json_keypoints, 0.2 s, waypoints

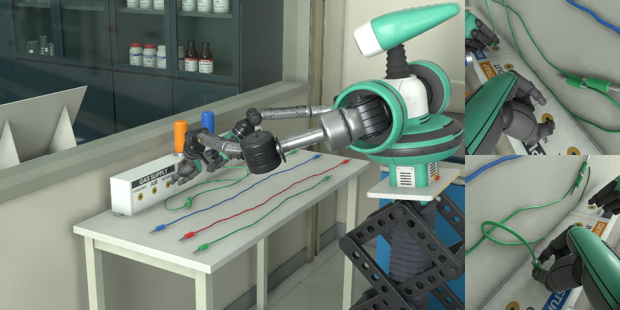R 708 -40 838, 68 -22 -70, -4 94 -35, 0, tips 16 37 124, 16 58 126, 7 45 63, -10 43 56, -22 42 51. L 704 207 844, 66 27 -70, -2 94 34, 15, tips 15 -26 124, 15 -68 125, 6 -43 74, -10 -41 66, -21 -39 60. Base. Camera -616 1866 1574, 53 -80 -29, -83 -55 0
{"right": {"points": [626.0, -13.0, 921.5, 708.3, -49.3, 841.5, 707.4, -30.6, 834.6], "thumb": [16.4, 37.2, 124.1], "index": [16.4, 58.5, 126.0], "middle": [6.8, 44.9, 62.7], "ring": [-9.8, 43.2, 56.0], "little": [-21.5, 41.7, 51.0]}, "left": {"points": [624.9, 175.0, 928.6, 703.6, 223.8, 850.3, 704.4, 190.8, 838.4], "thumb": [14.8, -25.6, 124.1], "index": [15.4, -68.2, 125.5], "middle": [6.1, -43.2, 74.4], "ring": [-9.9, -40.5, 66.2], "little": [-21.4, -39.2, 59.8]}, "base": [0.0, 0.0, 0.000]}

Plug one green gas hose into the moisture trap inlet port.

{"right": {"points": [628.9, -13.2, 921.8, 710.5, -50.5, 841.6, 709.9, -31.7, 834.7], "thumb": [18.2, 64.8, 111.2], "index": [21.3, 29.4, 111.3], "middle": [6.7, 44.9, 63.2], "ring": [-9.9, 43.4, 55.8], "little": [-21.2, 41.7, 50.9]}, "left": {"points": [620.9, 172.5, 941.9, 698.9, 220.4, 862.4, 699.1, 187.6, 850.4], "thumb": [15.0, -26.7, 124.4], "index": [15.2, -67.1, 125.5], "middle": [5.8, -43.2, 73.8], "ring": [-10.0, -40.5, 65.6], "little": [-20.7, -39.3, 59.1]}, "base": [-0.2, -0.2, 0.000]}
